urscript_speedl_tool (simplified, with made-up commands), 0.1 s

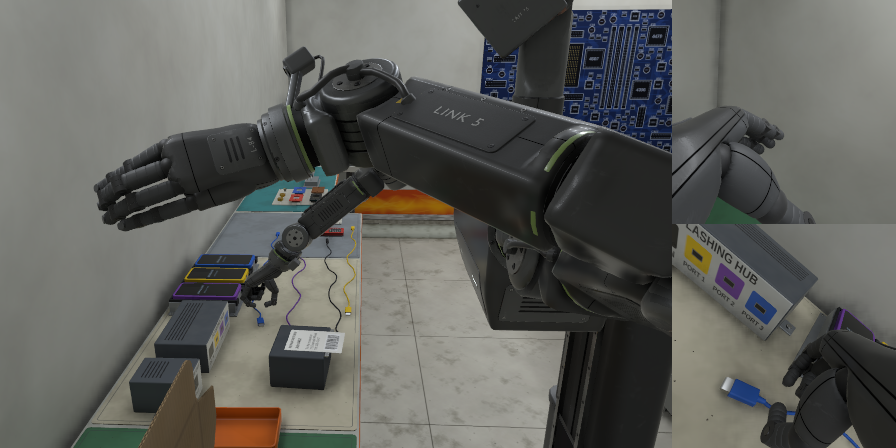R -191 653 1191, 1 99 -12, -100 0 -4, 9, tips 14 24 90, 15 55 91, 5 36 62, -8 34 56, -18 33 50. L -160 140 475, -67 57 47, 67 19 72, 81, tips 13 10 103, 18 -89 104, 3 -89 105, -11 -90 102, -24 -88 86. Base. Camera 681, 0 34 94, 100 1 0

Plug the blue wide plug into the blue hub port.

right: speedl(in_tool([0.008, 0.006, 0.053, 0.06, -0.09, -0.34]), a=5)
right: rq_move(226)
right: set_thumb([0.000, 0.000, 0.000])
right: set_index([0.000, 0.000, 0.000])
right: set_middle([0.000, 0.000, 0.000])
right: set_ring([0.000, 0.000, 0.000])
right: set_little([0.000, 0.000, 0.000])
left: speedl(in_tool([0.000, 0.000, 0.000, 0.00, 0.00, 0.00]), a=5)
left: rq_move(0)
left: set_thumb([0.000, 0.000, 0.000])
left: set_index([0.000, 0.000, 0.000])
left: set_middle([0.000, 0.000, 0.000])
left: set_ring([0.000, 0.000, 0.000])
left: set_little([0.000, 0.000, 0.000])
set_base([0.000, 0.000, 0.00])
